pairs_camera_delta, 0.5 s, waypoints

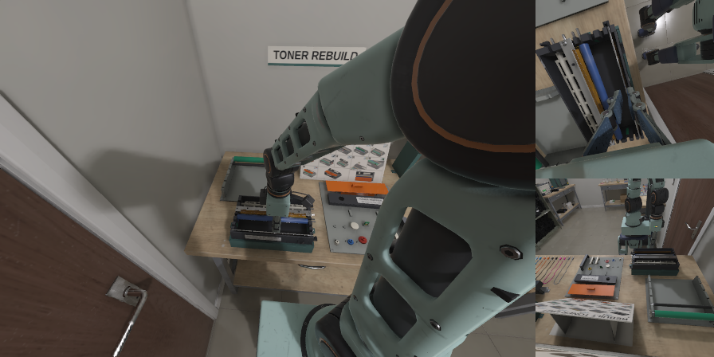R 29 157 602, 0 71 71, -8 70 -70, 13. Base. Camera 1561, 0 -71 -70

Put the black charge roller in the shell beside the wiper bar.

position x=-16 y=-67 z=+60 rotation rx=+2.2 ry=+0.3 rz=-0.3 grip=+21 | base forward=+0 left=+0 turn_left=+0.0
